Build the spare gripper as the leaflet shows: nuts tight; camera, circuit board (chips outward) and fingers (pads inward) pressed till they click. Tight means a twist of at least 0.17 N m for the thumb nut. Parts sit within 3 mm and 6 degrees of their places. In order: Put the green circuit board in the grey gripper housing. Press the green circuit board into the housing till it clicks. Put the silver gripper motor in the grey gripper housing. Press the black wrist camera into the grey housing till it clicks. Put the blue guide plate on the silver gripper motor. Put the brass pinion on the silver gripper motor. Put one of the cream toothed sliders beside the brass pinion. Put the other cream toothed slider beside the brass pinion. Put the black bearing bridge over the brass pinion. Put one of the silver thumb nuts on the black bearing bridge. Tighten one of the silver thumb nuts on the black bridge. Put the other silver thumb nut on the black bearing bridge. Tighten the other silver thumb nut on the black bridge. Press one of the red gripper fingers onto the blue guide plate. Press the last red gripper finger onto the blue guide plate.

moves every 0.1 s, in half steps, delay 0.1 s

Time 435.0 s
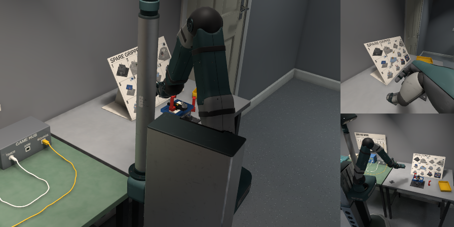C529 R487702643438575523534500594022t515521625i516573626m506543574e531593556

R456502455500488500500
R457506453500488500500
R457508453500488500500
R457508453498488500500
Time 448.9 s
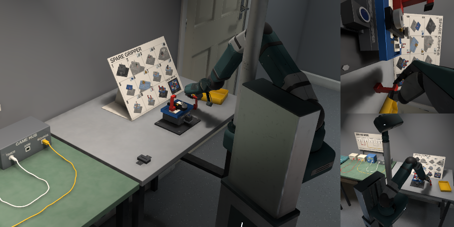C529 R543733716521575563406498533013t514528625i515566626m506545563e588623629

R500476500t500490500i500511500m500500502
Rt501493500i500508500m500497505
Rt501496500i500504500m500498508
Rm500499507
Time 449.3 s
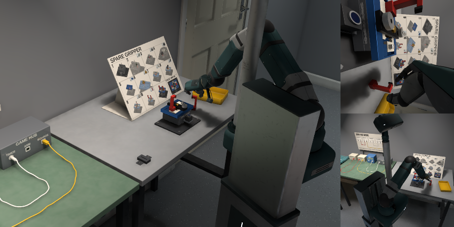C529 R543730716520575563406498533025t515519625i515575626m506543567e589620628

Rm500501506
hold
hold
hold
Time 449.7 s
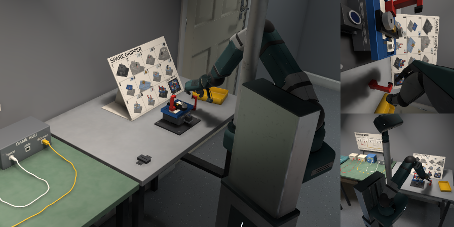C529 R543730716520575563406498533025t515519625i515575626m506543574e589620628

hold
hold
R502498500494510511500t500501500
R504496503489520521500i500499500
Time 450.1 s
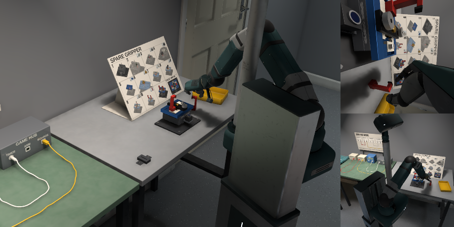C529 R543730716520575563406497534025t515519625i515575626m506543574e589620628

R506496503486524526500
R506498503486524526500t500501500
R506498503486524526500
R506498503486524526500i500499500
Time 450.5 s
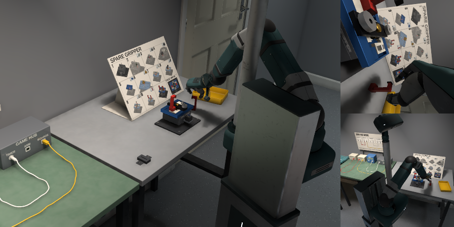C529 R544729717515584551415485550024t515520625i515574626m506543574e590620628

R506498503486524526500
R506500503486522524500t500501500i500498500
R506500503486522524500
R506500503488524526500
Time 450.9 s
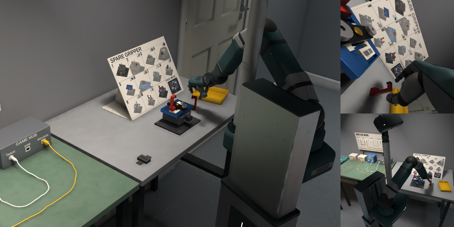C529 R545729717507591540428477565023t515521625i515573626m506543574e591620629

R506498503488524526500
R506498501488524526500t500501500
R508498501486524526500
R508500503486524526500t500501500i500499500
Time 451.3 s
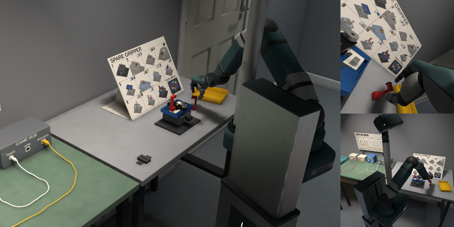C529 R545729717495595531446471579022t515521625i515572626m506543574e592620629

R508500503488524526500
R508500503488522526500t500501500
R508500501488522524500
R506500501488522526500t500501500i500499500
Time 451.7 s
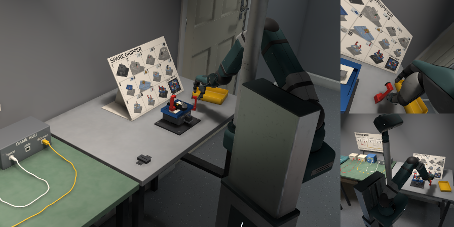C529 R546730717483595525464471588021t515522625i515572626m506543574e593620630

R506500501488524526500
R508500503488524526500t500501500i500498500
R508502503488524526500
R508502501488524526500t500501500
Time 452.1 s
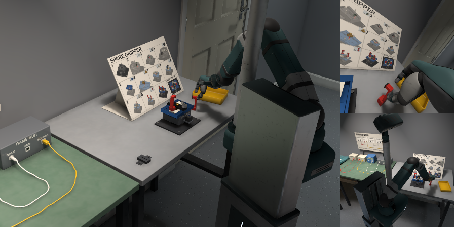C529 R547729718467592520487475596019t516523625i515571626m506543574e594620630

R508502499488522526500
R508500499488522526500t500501500
R508502501488522526500
R508502501490524527500t500501500i500499500
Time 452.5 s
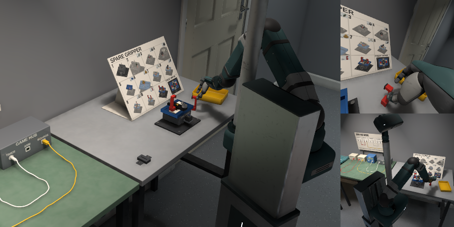C529 R548730718453586518508483598018t516523625i515570626m506543574e595620631

R508502501490524529500
R506502501488524528500t500501500
R506502499488522526500
R506502499490520525500
